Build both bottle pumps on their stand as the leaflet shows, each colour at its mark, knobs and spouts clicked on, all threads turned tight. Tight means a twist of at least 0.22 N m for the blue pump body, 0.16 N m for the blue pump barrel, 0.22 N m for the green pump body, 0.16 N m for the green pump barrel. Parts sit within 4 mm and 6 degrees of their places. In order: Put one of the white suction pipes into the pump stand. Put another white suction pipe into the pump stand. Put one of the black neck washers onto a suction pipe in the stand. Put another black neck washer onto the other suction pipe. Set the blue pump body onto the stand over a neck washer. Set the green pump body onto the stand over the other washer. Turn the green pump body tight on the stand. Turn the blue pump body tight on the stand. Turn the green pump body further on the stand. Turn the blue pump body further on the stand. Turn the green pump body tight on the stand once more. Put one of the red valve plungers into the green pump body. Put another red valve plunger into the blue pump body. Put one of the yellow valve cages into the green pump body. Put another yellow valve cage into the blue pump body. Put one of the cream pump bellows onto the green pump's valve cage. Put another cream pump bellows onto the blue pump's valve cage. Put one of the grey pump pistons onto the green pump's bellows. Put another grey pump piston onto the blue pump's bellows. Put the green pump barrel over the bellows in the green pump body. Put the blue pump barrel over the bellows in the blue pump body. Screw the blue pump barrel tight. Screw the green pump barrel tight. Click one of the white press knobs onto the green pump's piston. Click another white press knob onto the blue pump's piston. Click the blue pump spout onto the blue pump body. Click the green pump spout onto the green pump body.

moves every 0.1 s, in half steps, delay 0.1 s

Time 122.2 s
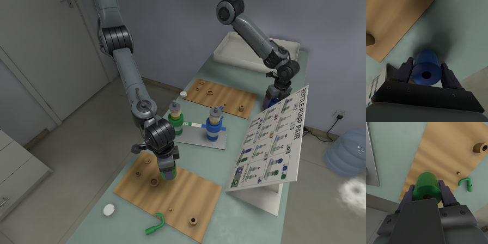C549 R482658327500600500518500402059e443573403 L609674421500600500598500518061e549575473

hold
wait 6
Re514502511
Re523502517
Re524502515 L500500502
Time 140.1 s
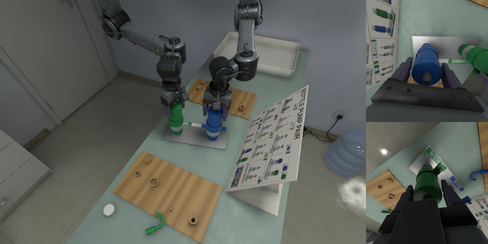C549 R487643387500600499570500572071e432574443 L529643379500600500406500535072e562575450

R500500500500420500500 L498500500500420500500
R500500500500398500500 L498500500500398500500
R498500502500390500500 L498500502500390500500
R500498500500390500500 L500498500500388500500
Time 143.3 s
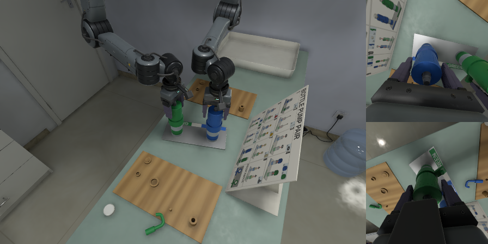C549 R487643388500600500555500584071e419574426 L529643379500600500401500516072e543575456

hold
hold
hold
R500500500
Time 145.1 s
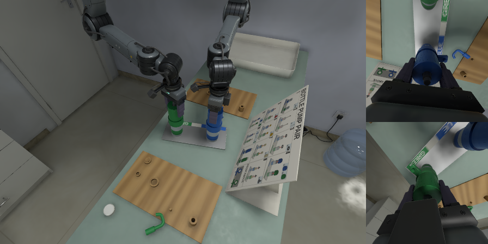C549 R487643387500600499563500423059e416572439 L529643379500600500545500589060e554576464

R498500500500612498500 L498500500498612500500
R498500500500612498500 L498500500500612500500
R498500500500610498500 L498500500500610500500
R498500502500610498500 L498500500500610502500
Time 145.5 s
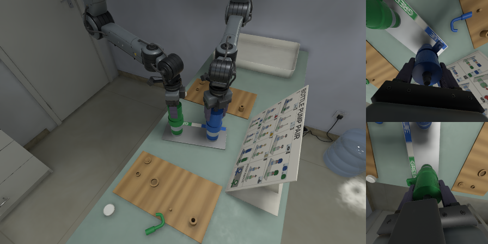C549 R487643387500600500481500402059e416572441 L529643379500600500597500523060e556576464

R498500502500612500500 L498500500500612502500
R498500502500612500500 L498500500500612502500
R498500502500612498500 L498500500500612502500
R500500502500612498500e530506505 L498500500500612500500
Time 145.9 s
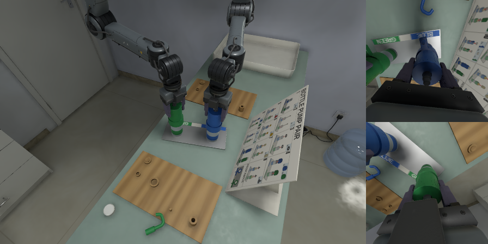C549 R487643387500600500413500451059e418572441 L529643379500600500581500441060e557576462

R500500502500610498500 L498500500500612500500e510500469
R500500502500612498500 L498500500500610500500
R500500502500612498500 L498500500500610500500
R500500502500610498500 L498500500500612500500
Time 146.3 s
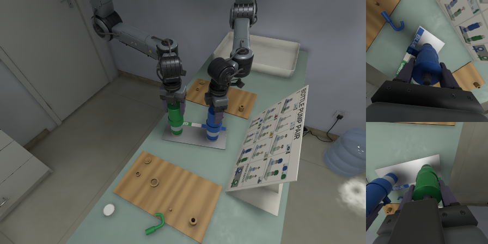C549 R487644387500600500406500535059e425574442 L529643379500600500507500400060e559576456

R500500502500610498500e547500521 L500500502500612500500e523494466
R500500502500612498500e527498517 L500500502500612500500e513496482
R500500502500612500500e508498510 L500500502500612500500e505498493
R500500502500612500500e507498507 L500500502500612500500e502500500
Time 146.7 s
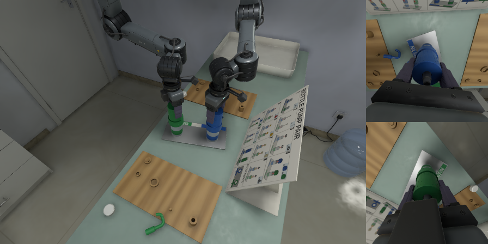C549 R487644387500600500466500594059e433574444 L529643379500600500428500431060e563575449

R500500500500612500500e503498507 L500500502500612500500e497502504
R500500500500608500500e497500504 L500500502500608500500e500500502
R500500500500588500500e498500502 L500500502500586500500e498502502
R500500500500564500500e502500502 L500500502500562500500e500502500
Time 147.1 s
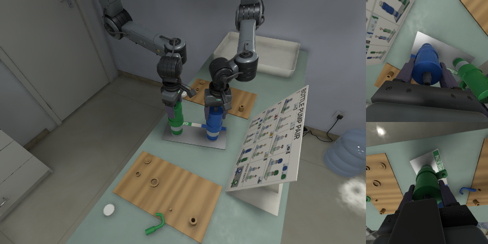C549 R487644387500600500549500587059e433574445 L529644379500600500400500509060e564575449

R500500500500534500500 L500500502500534500500
R500500500500512500500 L500500502500512500500
hold
hold
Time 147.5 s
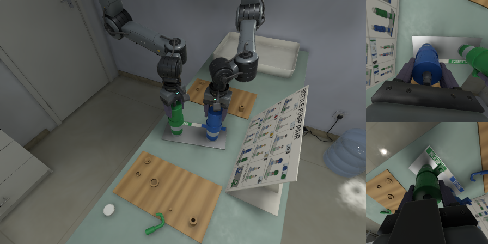C549 R487644387500600500571500570059e434574445 L529644379500600500407500536060e564575449

R500500500500504500513 L500500502500504500512
hold
hold
hold
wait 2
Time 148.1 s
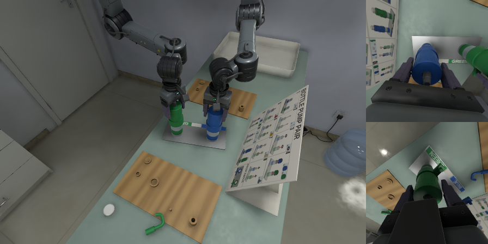C549 R487644387500600500572500570072e434574445 L529644379500600500407500537072e564575449

hold
hold
R502470498e449508444 L498482498e467506514
R502440498498500498500e400506380 L498462498e432508528
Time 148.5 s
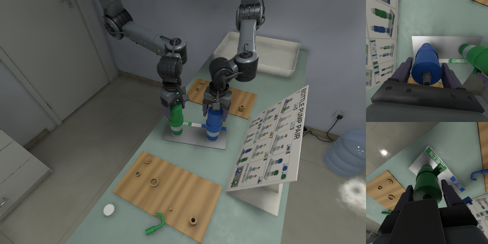C549 R488643388500600500572499569072e434574445 L529643379500600500408500538072e564575449

R487424495498498500500e389490362 L494450497e409506532
R480416500502494500500e402474380 L500446500e406498534
R455414502502486500500e408462416 L505452507500496500500e429496534
R427418499502478500488e407456452 L510462512498490498500e459496533
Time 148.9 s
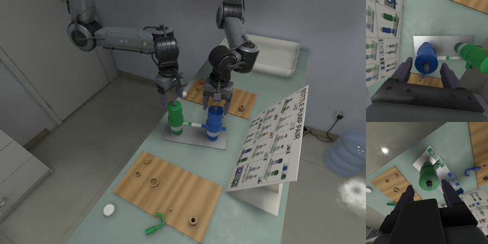C549 R486628387501600499571500571072e412572418 L528633378499600500408499538072e546575456

R407430495502470500500e406452491 L518474526499484496500e490500543
R394444491502466500500e410454534 L528486538497478495488e512502557
R386460489502464500500e426460580 L537496554494472497500e526500568
R381474486500460500500e450468615 L545504563494468497500e537496576
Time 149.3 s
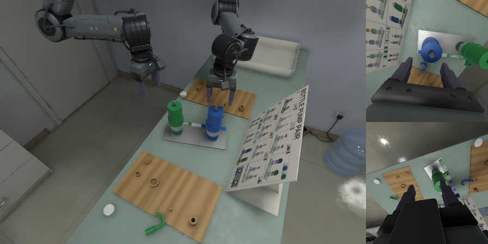C549 R463611386501600500552499586060e391562415 L533627385502600498403502524072e542575466

R381490484498456502500e488482640 L551512566494466497500
R382504480498454502500e534498649 L553516567494466499500
R384516479497454504500e582514639 L552522562492466499500
R384526479497456504500e619526614 L548528558492468499500
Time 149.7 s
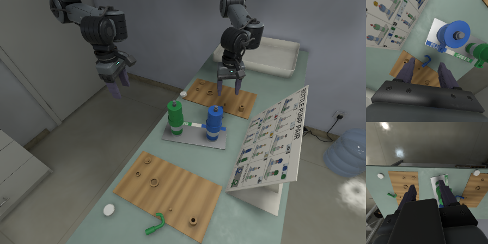C549 R438610382502600500521500598060e390558445 L544630400504600493400504498060e553574483

R388538481499454504500e626532566 L548534549492472501500
R391544482499454504500 L542540538491474502500e653448522
R392550480499452504500 L536548523491478502500e628448501
R392560478499450504500 L525554509491482502500e595460483
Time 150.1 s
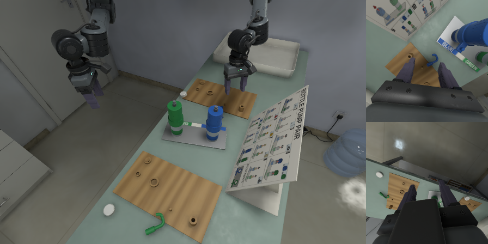C549 R417617378502600500491500600060e416566460 L553637409506599489402503478060e585565492

R395570476499452504500 L515556486491488502500
R400576478500452502500 L504558466491496502500
R406582481500454502500 L493558450491500502500
R414590482502456502500 L483556440493502503500
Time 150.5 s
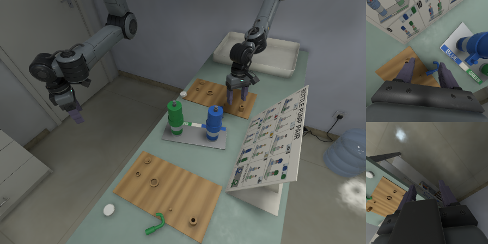C549 R391634372501600499451501587060e438574443 L557651406505598483405500469060e599560485

R424596482502460502500 L479550439493502503500
R430598483499464504500 L478544443493500503500
R448596486500468502500 L482540456495500503500
R463586489500472502500 L485536469495502503500
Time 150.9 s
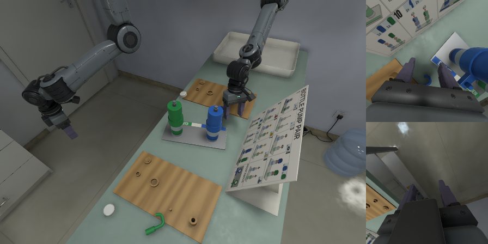C549 R375655369501600500428501570060e445576417 L552662392503598478405496469060e594566473

R477568494498480502500 L491530482
R490550498498488502500 L498524491
R498530498500494502500 L498516498
R500512500
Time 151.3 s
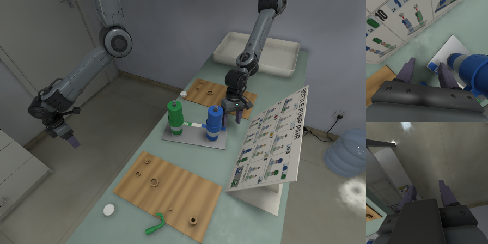C549 R371669367501600500420501560060e439575409 L551668389502597477405495470060e591568468

hold
hold
hold
B499499502
B497496509
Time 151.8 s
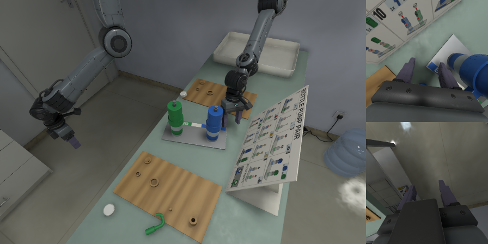C549 R371670367500600500420500559060e439575409 L551669389502597477405495470060e590568467

B494491518
R498500500 B490487527
B487483535
L500502502 B484479543
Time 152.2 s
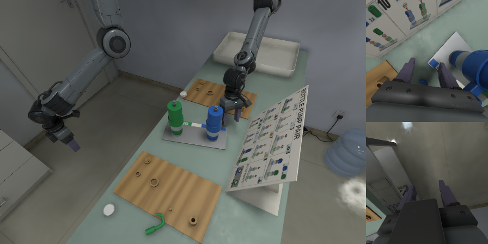C549 R372670362500600500417500555060e437575407 L550669393503597477406495466060e585568474

B482475551
B480471558
B477468564
B476466569
